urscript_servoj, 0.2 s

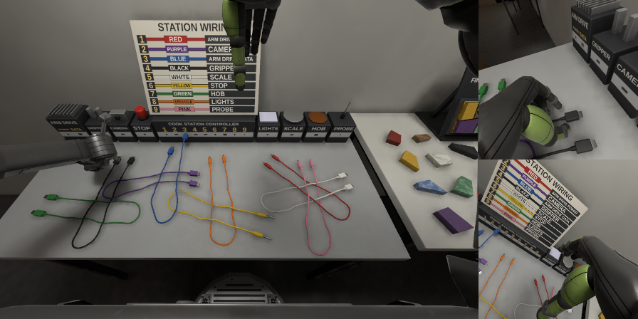R joints 117 16 -72 99 -98 106 -100, 427 1 1265, 0 0 -100, 100 0 0, 96, tips 15 -12 123, 21 106 124, 4 106 125, -13 107 122, -28 104 102. L joints 91 59 -125 90 -138 67 -24, 537 479 866, 44 -1 -90, 1 -100 1, 16, tips 15 -25 124, 16 -69 126, 6 -43 74, -10 -40 66, -22 -39 60. Torso joints 453. Base. Head 0 51. Camera 99 2 1416, 62 0 -78, 0 -100 0
servoj([2.0399, 0.2863, -1.2567, 1.7335, -1.7018, 1.8550, -1.7395]) # right
rq_move(0) # right
set_thumb([0.015, -0.012, 0.123]) # right
set_index([0.021, 0.106, 0.124]) # right
set_middle([0.004, 0.106, 0.125]) # right
set_ring([-0.013, 0.107, 0.122]) # right
set_little([-0.028, 0.104, 0.102]) # right
servoj([1.5841, 1.0273, -2.1800, 1.5733, -2.4160, 1.1608, -0.4248]) # left
rq_move(213) # left
set_thumb([0.015, -0.025, 0.124]) # left
set_index([0.016, -0.069, 0.126]) # left
set_middle([0.006, -0.043, 0.074]) # left
set_ring([-0.010, -0.040, 0.066]) # left
set_little([-0.022, -0.039, 0.060]) # left
set_torso([0.453])
set_base([0.000, 0.000, 0.0000])
set_head([0.0015, 0.8970])

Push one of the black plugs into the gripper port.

servoj([1.5814, 1.0261, -2.1809, 1.5639, -2.4185, 1.1450, -0.4358]) # left
set_middle([0.006, -0.043, 0.075]) # left
set_little([-0.022, -0.039, 0.059]) # left
set_base([0.000, 0.000, 0.0001])
